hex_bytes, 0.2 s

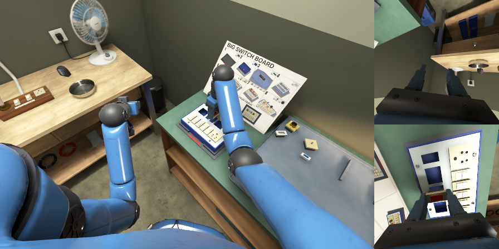R 129 606 513, 0 100 2, -74 1 -67, 47. L -242 535 502, -7 62 78, -100 0 -9, 50. Base. Camera 702, 0 80 60, 100 0 0

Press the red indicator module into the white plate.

8057FF8327DD8477FC9B8800800800800800800767800800800
